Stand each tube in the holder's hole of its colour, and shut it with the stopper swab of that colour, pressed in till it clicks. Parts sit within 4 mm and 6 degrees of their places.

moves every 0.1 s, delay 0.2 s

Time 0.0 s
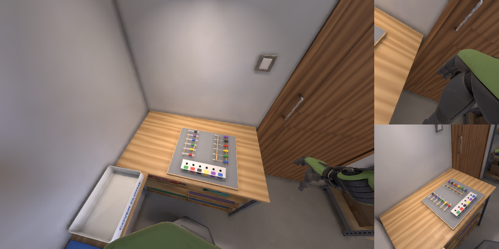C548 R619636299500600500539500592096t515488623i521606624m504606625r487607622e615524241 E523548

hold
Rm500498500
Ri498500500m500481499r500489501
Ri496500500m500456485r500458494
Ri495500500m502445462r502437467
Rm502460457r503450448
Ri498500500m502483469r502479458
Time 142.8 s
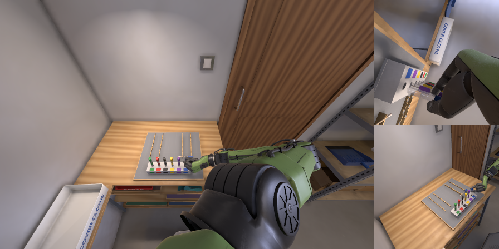C544 R498663341429537560435500424003t515532624i516557626m506544572r490540564e589591303 E449544

R498504498500504500500
R498505498500505500500
R498506498500505500500
R499507499500506500500
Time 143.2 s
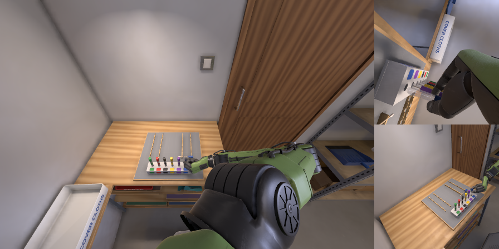C544 R498664340431537563433500426003t515532624i516557626m506544572r490540564e589592301 E449544

R499509499500507500500
R499511499500508500500
R499512499500509500500
R499511500500508500500
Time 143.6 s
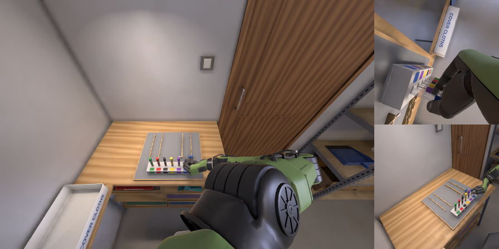C544 R497668340438537569426500433003t515532624i516557626m506544572r490540564e589597296 E449544

R499509499500506500500
R499506499500504500500
R499503500
hold
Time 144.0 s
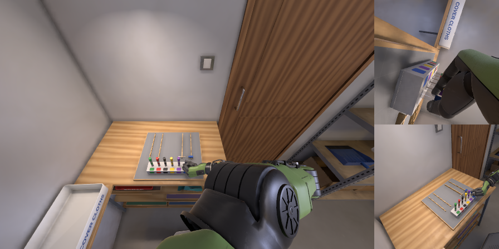C544 R497672340445537575419500441003t515532624i516557626m506544572r490540564e587604288 E449544

hold
hold
Rt500501500i500499500
Rt499500500i500499500
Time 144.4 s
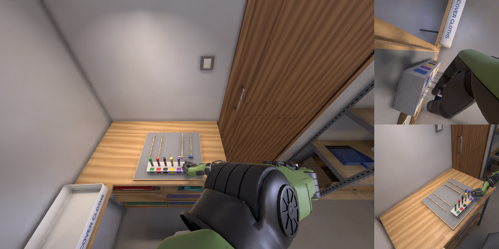C544 R497672340446537575419500442003t515532624i516557626m506544572r490540564e587604288 E449544

Rt500498500i500501500
Rt500497500i500503500
Rt500496500i499504500
Ri499507500
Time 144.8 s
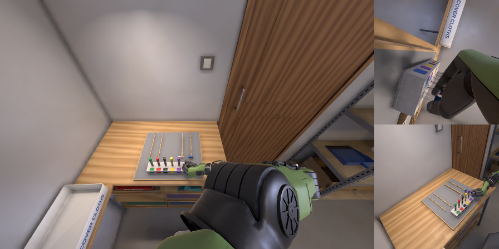C544 R497672340446537575419500442006t515530624i516558626m506544572r490540564e587604288 E449544

Rt501500500m500500501r500500501
Rm500500502r500500502
Rt500501500
hold
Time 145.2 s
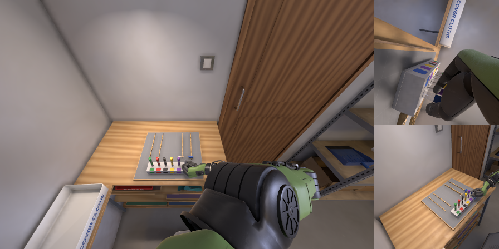C544 R497672340446537575419500442011t515528624i515564626m506544573r490540565e587604288 E449544

R501499498500499500500
R503497496499496500500
R507493493499492501500
R511488491498488502500
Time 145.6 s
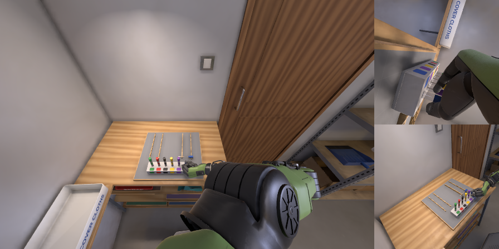C544 R497672340445537575419500441011t515528625i515565626m506544574r490540566e588604288 E449544

R514483493495484502500
R516477498491480503500
R510473508484480501500
R500469520476484496500
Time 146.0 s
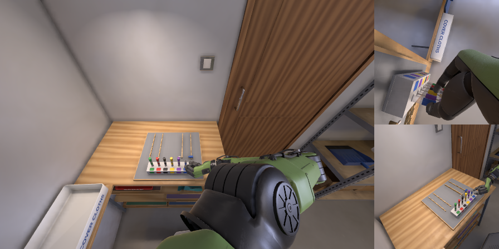C544 R502666336428540557436492424011t515528625i515565626m506544574r490540566e590591301 E449544

R490474528472494489500
R483485532472507482500
R484498528474519479500
R489508522477528478500
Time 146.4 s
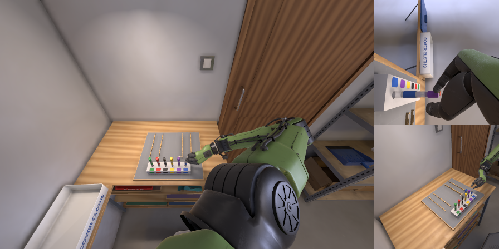C545 R500657345431566530440472425011t515528625i515565626m506544574r490540566e582575320 E449544

R495515517480534481500
R498517514483537485500
R501517512485540490500
R503515511487542493500
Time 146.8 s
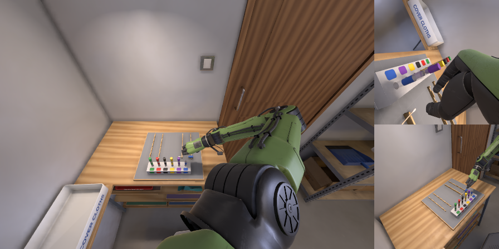C544 R498661353463588529411475462011t515528625i515565626m506544574r490540566e579572324 E449544

R505513510488543497500
R506511508489544500500
R507510507490544502500
R508509505490544503500
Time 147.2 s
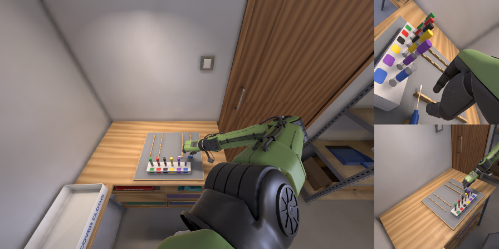C544 R501668357489596525407481532011t515528625i515565626m506544574r490540566e583581317 E449544

R509508504490543505500
R511508504491542506500
R511507504492539505500
R511506503494535505500
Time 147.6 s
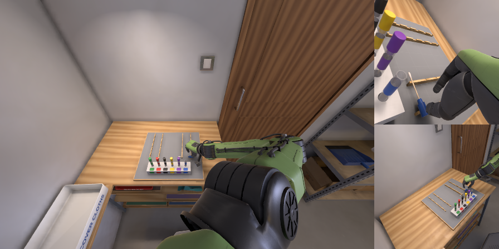C544 R505672359495599515446485583011t515528625i515565626m506544574r490540566e584595308 E449544

R509504503495529504500
R508504502497523503500
R506503501498518502500
R504502501498513502500
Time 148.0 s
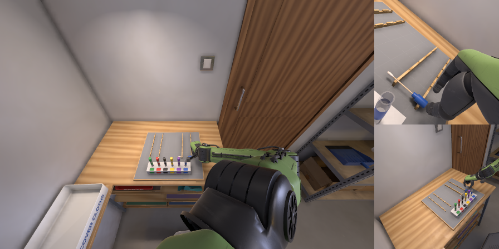C544 R510674359493599510487490599011t515528625i515565626m506544574r490540566e581604302 E449544

R502501501499507501500
R501500500500503500500
hold
hold
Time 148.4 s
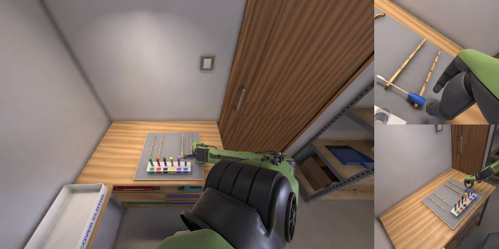C544 R511675360493599509500491600011t515528625i515565626m506544574r490540566e579606301 E449544

R500500500
R498500500
R494501500500500500500
R489503500
R484505500499501500500
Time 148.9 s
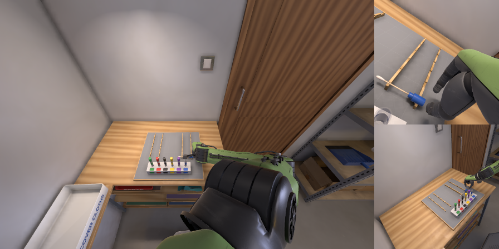C544 R510675360493599509500491600011t515528625i515565626m506544574r490540566e578608300 E449544

R484509500498502500500
R489513500497502500500
R495513500
R499510500499500500500
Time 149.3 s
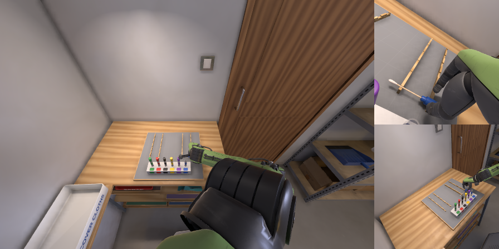C544 R504678360493600506502494600011t515528625i515565626m506544574r490540566e571617296 E449544

R501506500
hold
R500501499500500500500
hold
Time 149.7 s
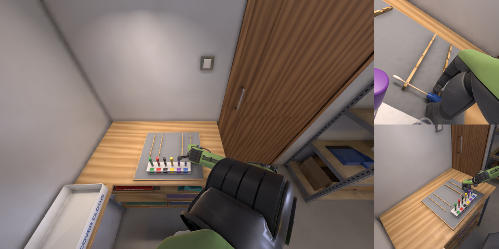C544 R504681360493600504502496600011t515528625i515565626m506544574r490540566e570619295 E449544

R500500500
Rt500506500i501494500
hold
Rt500506500i500493500
Ri500495500
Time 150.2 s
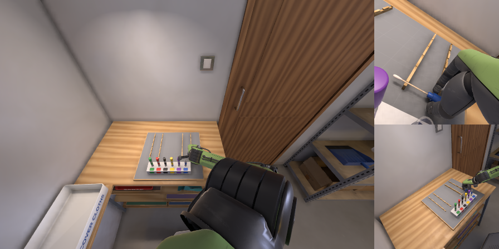C544 R504681360493600504502496600005t515532625i516561626m506544574r490540566e570619295 E449544

Rt500502499i500496499
Rm500499499r500500499
R500497500m500500498r500500498
R500492499501500500500
